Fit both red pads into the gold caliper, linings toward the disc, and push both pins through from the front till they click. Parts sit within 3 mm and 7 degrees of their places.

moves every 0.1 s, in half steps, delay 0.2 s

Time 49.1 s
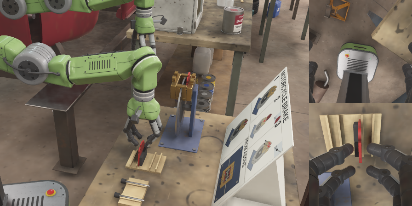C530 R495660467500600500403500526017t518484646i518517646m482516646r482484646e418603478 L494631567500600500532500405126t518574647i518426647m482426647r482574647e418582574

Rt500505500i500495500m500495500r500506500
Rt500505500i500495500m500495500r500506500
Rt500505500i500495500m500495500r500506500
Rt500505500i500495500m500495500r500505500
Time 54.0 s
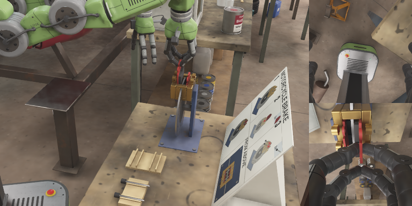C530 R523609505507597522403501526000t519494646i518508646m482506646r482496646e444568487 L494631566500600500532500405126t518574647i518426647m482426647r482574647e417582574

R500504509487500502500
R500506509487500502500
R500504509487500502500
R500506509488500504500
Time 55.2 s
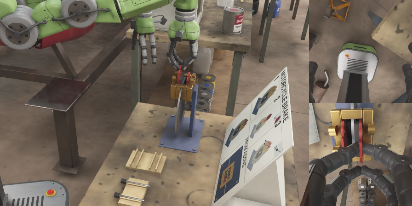C530 R525616508502600502403501525000t519494646i518508646m482506646r482496646e448567494 L494631567500600500532500405126t518574647i518426647m482426647r482574647e417582574

R496508500
R496508500
R497508499
R498508501498500501500
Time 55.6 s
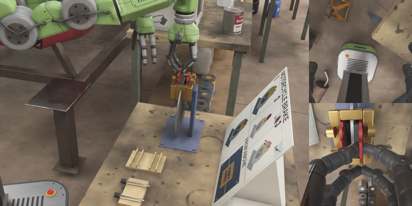C530 R525618509502600501403501525000t519494646i518508646m482506646r482496646e448569495 L494631567500600500532500405126t518574647i518426647m482426647r482574647e417582574

R496508502
hold
hold
R497496499t500515492i500477488m500479488r500521488
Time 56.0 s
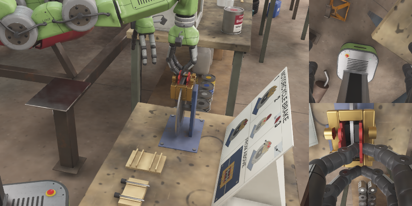C530 R525621509501600500403501525000t519494646i518508646m482506646r482496646e448570495 L494631567500600500532500405126t518574647i518426647m482426647r482574647e417582574

R497500499t500508496i500489495m500489495r500511495
Rt500499500i500500501m500500501r500501500
Ri500501500m500501500r500499500
Rt500499500i500501500m500501500r500499500
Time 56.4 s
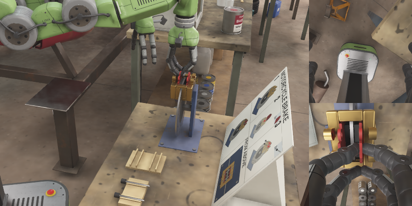C530 R525621509501600500403501525000t519494646i518508646m482506646r482495646e449570495 L494631567500600500532500405126t518574647i518426647m482426647r482574647e417582574

Rt500499500i500502499m500501499r500498499
R496498500t500497499i500503499m500503499r500497499
R496488500t500494500i500505500m500505500r500494500
R496474500t500495500i500504500r500494500
R496462502i500502501m500504501r500495501
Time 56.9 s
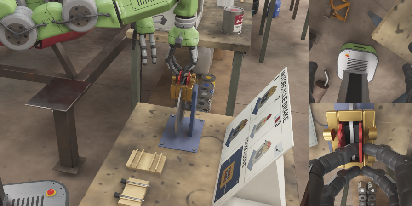C530 R525620509501600500403501525008t519489646i518513646m482510646r482491646e448570495 L494631567500600500532500405126t518574647i518426647m482426647r482574647e417582574

R496458502
R498460501
R497470499i500499500
hold
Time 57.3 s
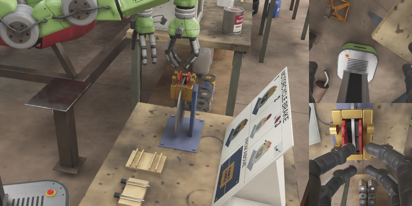C530 R525613509501600500403501525013t519486646i518515647m482514647r482486646e449566495 L494631567500600500532500405126t518574647i518426647m482426647r482574647e417582574

R496494500
hold
hold
B499500500
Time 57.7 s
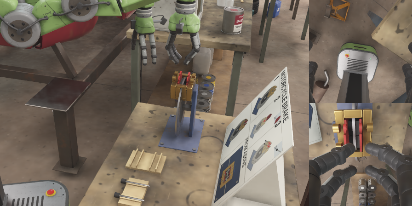C530 R525610509501600500403501525013t519486646i518514647m482514647r482486647e449563495 L494631567500600500532500405126t518574647i518426647m482426647r482574647e417582574

B491500500
B476500500
B461500500
B451500500
B448500499
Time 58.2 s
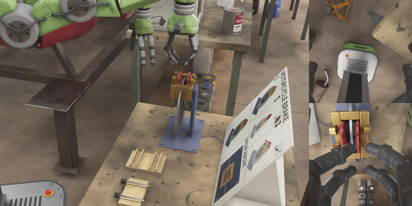C530 R520611508500600500403500525013t519486646i518514647m482514647r482486647e439563493 L489632566499600500532501405126t518574647i518426647m482426647r482574647e408582573

B452500499
B464500500
B480500500
R518512504
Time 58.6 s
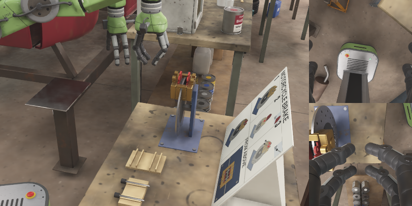C530 R497609503502600500403502526013t519486646i518514647m482514647r482486647e423563490 L466630561501600501531500405126t518574647i518426647m482426647r482574647e392582570

hold
hold
hold
hold
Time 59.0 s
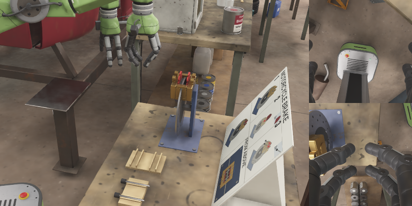C530 R496611503501600500403501526013t519486646i518514647m482514647r482486647e419563490 L464632561500600500532500405126t518574647i518426647m482426647r482574647e388582569

hold
hold
hold
hold
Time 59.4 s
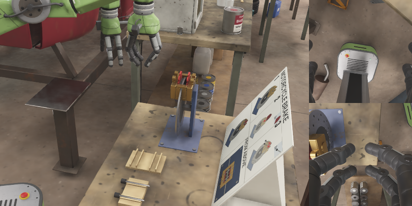C530 R494610503502600500403502526013t519486646i518514647m482514647r482486647e418563490 L463631561500600500531500405126t518574647i518426647m482426647r482574647e387582569

hold
R491508487499502498500t500496500i500504500m500504500r500496500
R483518470500508496500
R479536448498526487500
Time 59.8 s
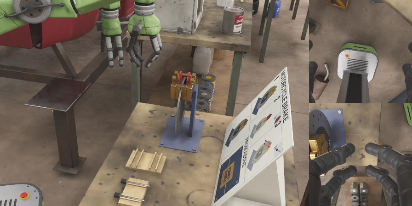C530 R495611503501600500403501526013t519486646i518514647m482514647r482486647e419563490 L464631561500600500532500405126t518574647i518426647m482426647r482574647e387582569

R476552429497546477500
R472566418500564469500
R471570410504574462500
R469574406509576460500
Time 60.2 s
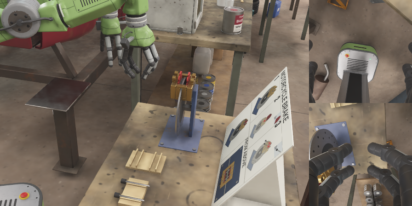C530 R491620490514599497414513549020t519482646i518518647m482518647r482482647e405580483 L463631561500600500531500405126t518574647i518426647m482426647r482574647e387582569

R467574407513574458500
R467576407519572457500
R467576407522570455500
R469576406528568453500
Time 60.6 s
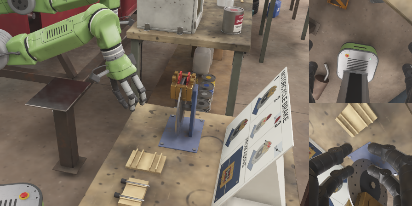C530 R486633472537593491454527585020t519482646i518518647m482518647r482482647e388595478 L463631561500600500532500405126t518574647i518426647m482426647r482574647e387582569

R470576408530562452500
R471570416527548460500
R475562428521534470500
R482546446512520483500
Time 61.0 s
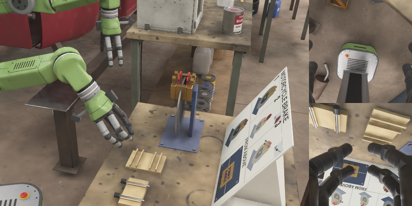C530 R481649451560578484509513599020t519482646i518518647m482518647r482482647e368609475 L463631561500600500532500405126t518574647i518426647m482426647r482574647e387582569

R488530466
R495514485
R496506497500500500500
hold
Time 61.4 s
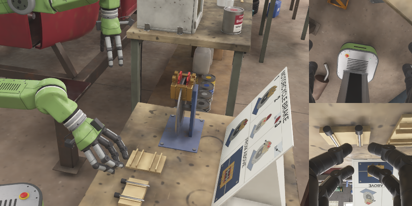C530 R477659438568571481527500596020t519482646i518518647m482518647r482482647e361614474 L463631561500600500532500405126t518574647i518426647m482426647r482574647e387582569

hold
R504508500500498500500e510488497
R512522501e515492495
R517530498500496500500
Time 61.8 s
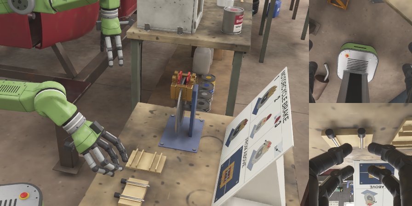C530 R477660438568571481527500596020t519482646i518518647m482518647r482482647e361614474 L463631561500600500531500405126t518574647i518426647m482426647r482574647e387582569

R519534497499496498500
R517528498
R512524501
R504510500
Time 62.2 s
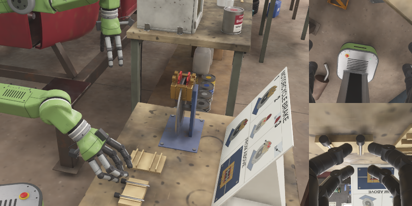C530 R481666437569571483524500597020t519482646i518518647m482518647r482482647e365614473 L463631561500600500531500405126t518574647i518426647m482426647r482574647e387581569

hold
R496496502500500500500
hold
Rt500502500i500496500m500497500r500503500
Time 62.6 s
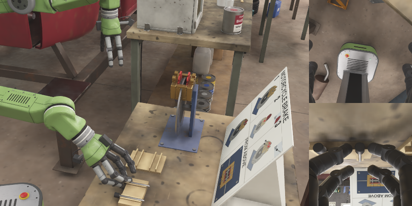C530 R483669437569570483524500597020t519482646i518518647m482518647r482482647e367615472 L463631561500600500531500405126t518574647i518426647m482426647r482574647e387581569

Rt500505500i500494500m500495500r500505500
Ri500494500m500495500r500505500
R498498501t500505500i500494500m500495500r500505500
Rt499500500i500498499m500495500r500505500
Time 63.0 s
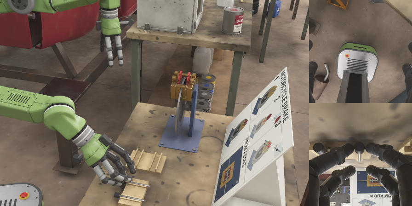C530 R483669437569571483524500597013t519485646i518514647m482515647r482485647e367615472 L463631561500600500531500405126t518574647i518426647m482426647r482574647e387581569

Ri500499499m500495500r500505500
Rm500495500r500505500
Rt501500500m500494500r500505500
Rt501505498i500493497m500494497r500506497
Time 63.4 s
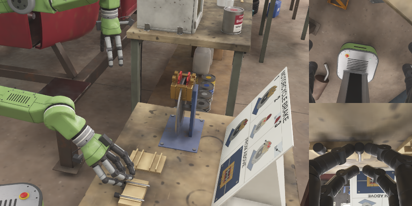C530 R483669437569571483524500597012t518485647i518513647m482509647r482491647e367615472 L463631561500600500531500405126t518574647i518426647m482426647r482574647e387581569

Rt501513495i500481492m500483491r500516491
Rt500521490i500471484m500474483r500526483
Rt500522488i500469482m500472481r500528481
Rt500522489m500472482
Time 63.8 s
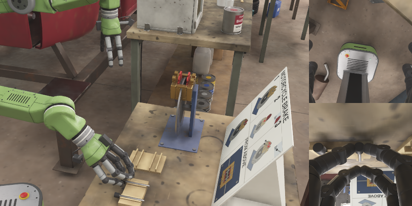C530 R483669437569571483524500597008t519487646i518511646m482505646r482495645e367615472 L463631561500600500531500405126t518574647i518426647m482426647r482574647e387581569

Rr500528483
hold
hold
R496482502
R496464502
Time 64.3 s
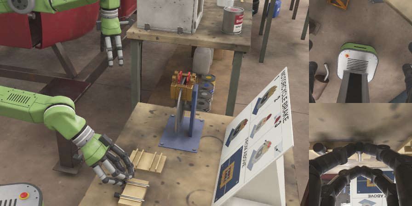C530 R483669437569571483524500597007t519488646i518511646m482505645r482495645e367615472 L463631561500600500531500405126t518574647i518426647m482426647r482574647e387581569

R496452511
R499450521
R502452535
R507452550
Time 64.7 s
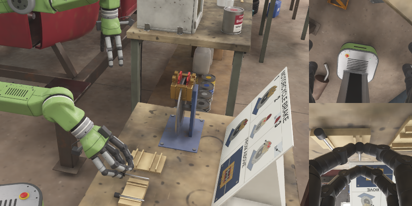C530 R483662439569570483524500597007t519488646i518511646m482505645r482495645e366613473 L463631561500600500531500405126t518574647i518426647m482426647r482574647e387581569

R511450575
R515442598
R517442610t499521489i501469482
R519442614i501469482
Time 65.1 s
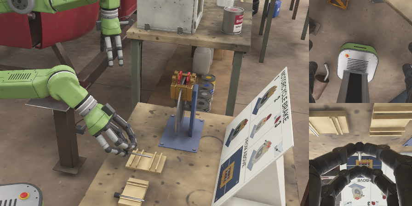C530 R485651452569570483524500597007t519488646i518511646m482505645r482495645e365611475 L463631561500600500531501405126t518574647i518426647m482426647r482574647e387581569

R519442614500502500500i501469482
R519440614i502469482
R519442614i502469482
R518444612i502469482
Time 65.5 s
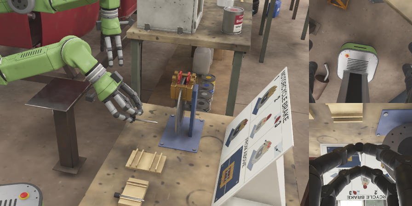C530 R489639476569570481525501597007t518488646i518511646m482505645r482495645e369607479 L463631561500600500531500405126t518574647i518426647m482426647r482574647e387581569

R516446604i502469482
R515452593i502469482
R510464569i502469482
R504476543503500501500i501469482
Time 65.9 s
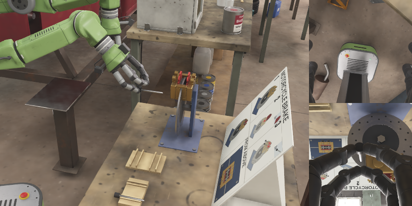C530 R493627500569570481526501597007t518488646i518511646m482505645r482495645e378602486 L463631561500600500531500405126t518574647i518426647m482426647r482574647e387581569

R501488520i501469482
Ri501469482
Ri501469482
Ri501469482
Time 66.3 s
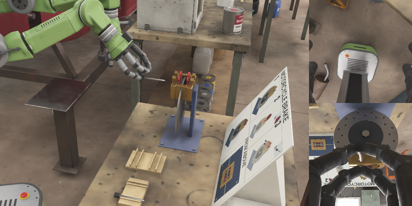C530 R495623508568571482526500597007t518488646i518511646m482505645r482495645e383599491 L463631561500600500531500405126t518574647i518426647m482426647r482574647e387581569

Ri501469482
Ri501469482
Ri501469482
R497500499i501469482
Ri501469482
Ri501469482
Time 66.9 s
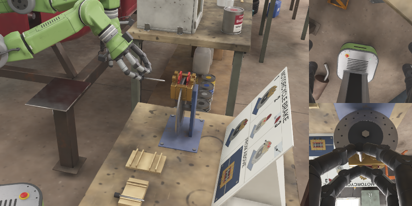C530 R495623508568571482526500597007t518488646i518511646m482505645r482495645e382599491 L463631561500600500532500405126t518574647i518426647m482426647r482574647e387581569

Ri501469482
Ri501469482
R501492497i501469482
R504480496i501469482
R511476495i501469482
R515480495i501469482
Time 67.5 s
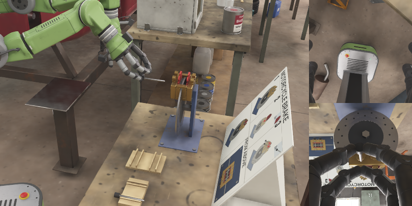C530 R495622507568571482526500597007t518488646i518511646m482505645r482495645e383598491 L463631561500600500531500405126t518574647i518426647m482426647r482574647e387581569

R519490493i501469482
R521494492i501469482
R523496493i501469482
R524498495i501469482
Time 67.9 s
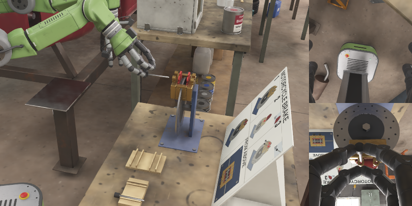C530 R498619506568571482526500597007t518488646i518511646m482505645r482495645e386596491 L463631561500600500531500405126t518574647i518426647m482426647r482574647e387581569

R526500494i501469482
R527498491i501469482
R529498490i501469482
R530498492i501469482
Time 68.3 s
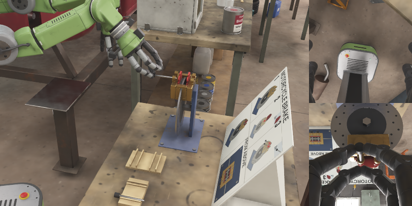C530 R505620504568571482526500597007t518488646i518511646m482505645r482495645e392594492 L463631561500600500531500405126t518574647i518426647m482426647r482574647e387581569

R530496492i501469482
R531498491i501469482
R532496488i501469483
R529500490i501469483
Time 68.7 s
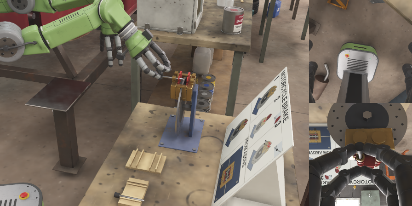C530 R511619503568571482525500597007t518488646i518511646m482505645r482495645e398592492 L463631561500600500532500405126t518574647i518426647m482426647r482574647e387581569

R522500491i501469483
R521498492i501469483
R519496493i501469483
R518498491i501469483
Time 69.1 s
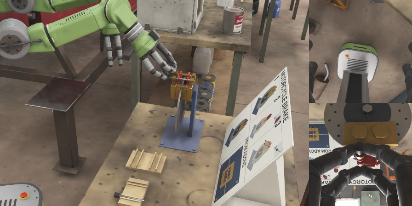C530 R516619502568572482525500597007t518488646i518511646m482505645r482495645e401590492 L463631561500600500532500405126t518574647i518426647m482426647r482574647e387581569

R514498493i502469483
Ri502469483
Ri502469483
Ri502469483
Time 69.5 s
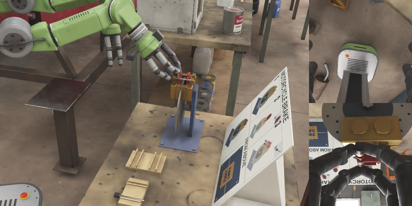C530 R518619501568572482525500597007t518488646i518511646m482505645r482495645e403589492 L463631561500600500531500405126t518574647i518426647m482426647r482574647e387581569

Ri502469483
Rt500511496i501483493m500485493r500515493
R504498496t500501500i500499500m500499500r500501500
R501498497t500499500i500501500m500501500r500499500
R499500498t500499499i500501499m500501499r500499499
Rt500498499i500501499m500501499r500499499
Rt500497500i500502500m500502500r500498500
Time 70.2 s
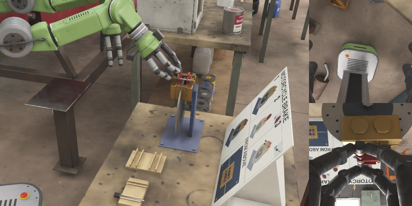C530 R518619501568571482526500597010t518487646i518513647m482507646r482493646e402589492 L463631561500600500531500405126t518574647i518426647m482426647r482574647e387581569

R484496504t500495501i500504501m500509501r500491501
R468496507i500505501m500509501r500491501
R456500506t500499501i500503501
R448506499i500501500m500504500r500496500
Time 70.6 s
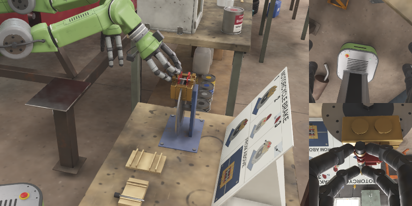C530 R517619501568571482526500597016t518483646i518515646m482510646r482490646e401590492 L463631561500600500531500405126t518574647i518426647m482426647r482574647e387581569

R446516482m500502500r500498500
R449526456
R454536429
R454546409
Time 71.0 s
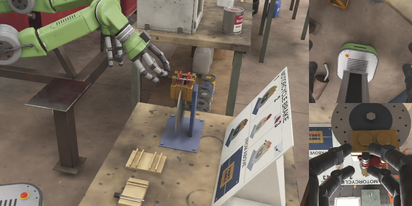C530 R507621500568571482525500597020t518482647i518518647m482517646r482483646e392595490 L463631561500600500531500405126t518574647i518426647m482426647r482574647e387581569

R455552397
R456554394498500501500
R457552396
R455552397
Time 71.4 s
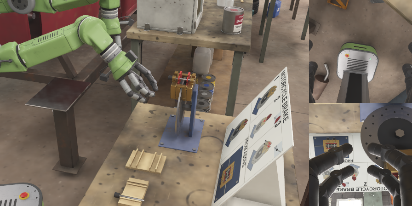C530 R496632479568571482525500597020t518482647i518518647m482518646r482482646e377604480 L463631561500600500531500405126t518574647i518426647m482426647r482574647e387581569

R455552397
R455552397
R457552396
R455554397
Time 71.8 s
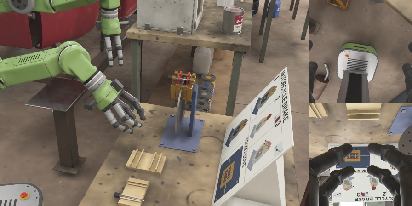C530 R488642459568571482525500597020t518482647i518518647m482518646r482482646e369608476 L463631561500600500532500405126t518574647i518426647m482426647r482574647e387581569

R458548402499500498500
R463544411
R469534428
R478522451
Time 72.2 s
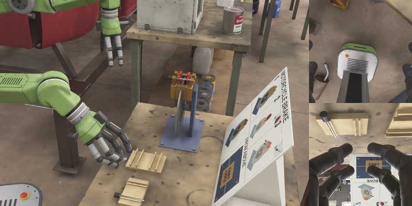C530 R478655434569571483524500597020t518482647i518518647m482518646r482482646e363612472 L463631561500600500531500405126t518574647i518426647m482426647r482574647e387581569

R487512473
hold
hold
hold
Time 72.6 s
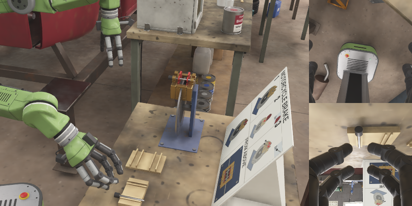C530 R475660425569571483524500597020t518482647i518518647m482518646r482482646e363613471 L463631561500600500531500405126t518574647i518426647m482426647r482574647e387581569

hold
hold
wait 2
R503508501
R509520500
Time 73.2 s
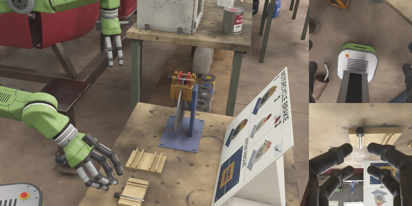C530 R475660425568571482525500597020t518482647i518518647m482518646r482482646e363613471 L463631561500600500531500405126t518574647i518426647m482426647r482574647e387581569

R514528497500498500500
R514532497
R513528496
R510522497
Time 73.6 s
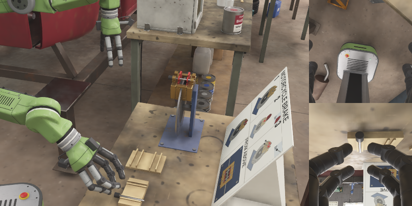C530 R477664424568571483524500597020t518482647i518518647m482518646r482482646e365614470 L463631561500600500531500405126t518574647i518426647m482426647r482574647e387581569

R503512501
R499502503
hold
hold
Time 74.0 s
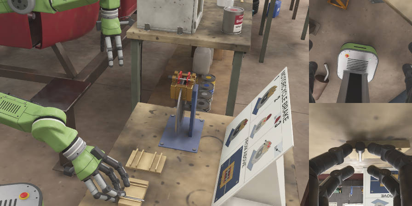C530 R479669423569571483524500597020t518482647i518518647m482518646r482482646e368615469 L463631561500600500531500405126t518574647i518426647m482426647r482574647e387581569

Rt500503500i500497500m500498500r500502500
Rt500505500i500495500m500496500r500504500
Rt500505500i500495500m500496500
Rt500505500i500495500m500496500r500504500
